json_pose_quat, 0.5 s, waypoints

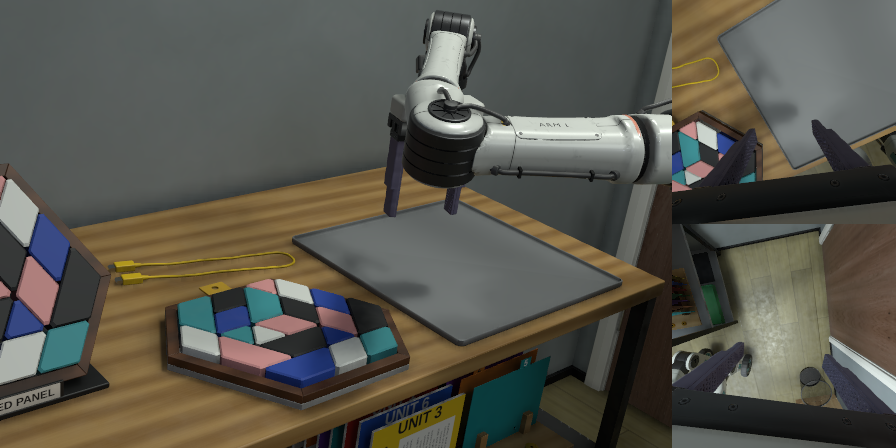R 483 -473 225, 0 0 -100, 0 -100 0, 128. L 379 409 145, 0 1 -100, -2 -100 -1, 90. Base. Camera -821 1101 692, 83 -39 -39, -37 -92 11
{"right": {"position": [0.483, -0.473, 0.225], "rotation": [0.000, 1.000, 0.000, 0.000], "gripper": 0.128}, "left": {"position": [0.379, 0.409, 0.145], "rotation": [0.003, -1.000, 0.008, 0.000], "gripper": 0.090}, "base": [0.000, 0.000, 0.000]}

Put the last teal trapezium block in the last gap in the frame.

{"right": {"position": [0.483, -0.473, 0.226]}, "left": {"position": [0.385, 0.378, 0.146], "rotation": [-0.002, -1.000, 0.001, 0.000]}}
